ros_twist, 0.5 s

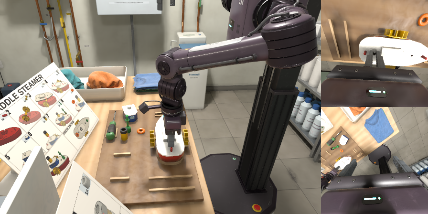R 396 -151 437, 0 0 -100, -53 -85 0, 110. L 421 332 84, 0 0 -100, 0 -100 0, 10. Base. Camera 498 950 615, -6 -84 -53, -100 7 0

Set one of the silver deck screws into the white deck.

right_twist: {linear: {x: -0.001, y: 0.000, z: 0.000}, angular: {x: 0.00, y: 0.00, z: 0.00}}
right_gripper: {position: 0.110}
left_twist: {linear: {x: 0.000, y: 0.000, z: -0.002}, angular: {x: 0.00, y: 0.00, z: -0.75}}
left_gripper: {position: 0.000}
cmd_vel: {linear: {x: 0.000, y: 0.000}, angular: {z: 0.000}}
